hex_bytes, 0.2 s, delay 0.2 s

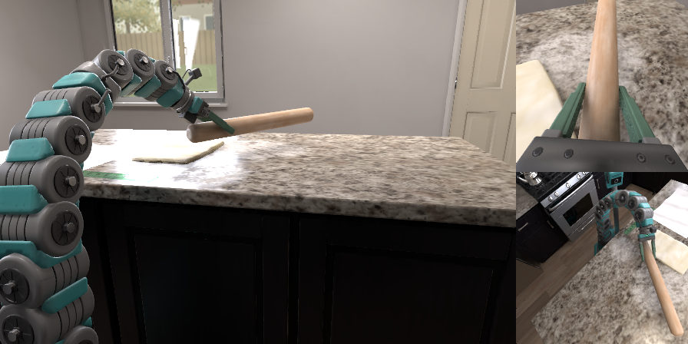R -100 151 994, 63 59 51, 64 -3 -76, 52. Camera 1150, 0 27 96, 100 1 0

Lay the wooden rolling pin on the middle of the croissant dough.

79E73A76090D7F976278D
